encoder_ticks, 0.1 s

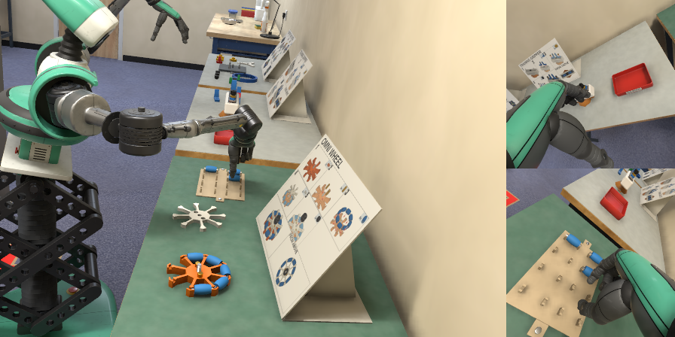R joints 112 66 -101 95 123 -64 -52, 522 -237 70, -1 0 -100, 27 96 0, 16, tips 15 25 124, 15 69 125, 6 44 74, -10 40 66, -21 39 59. L joints 121 75 -58 111 92 -107 35, 420 328 348, 0 0 -100, -100 0 0, 96, tips 15 12 123, 21 -106 124, 4 -106 125, -13 -107 122, -28 -104 102. Torso joints 190. Base. Camera 43 -1565 663, 35 86 -38, 94 -33 13
3320,2796,893,3133,3450,1324,1453,16,15,25,124,15,69,125,6,44,74,-10,40,66,-21,39,59,3429,2904,1391,3308,3092,836,2441,96,15,12,123,21,-106,124,4,-106,125,-13,-107,122,-28,-104,102,190,0,0,2048

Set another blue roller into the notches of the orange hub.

3308,2703,876,3100,3431,1397,1512,16,15,25,124,15,68,125,6,43,74,-10,40,66,-21,39,60,3426,2906,1390,3310,3092,839,2442,96,15,12,123,21,-106,124,4,-106,125,-13,-107,122,-28,-104,102,192,0,0,2048
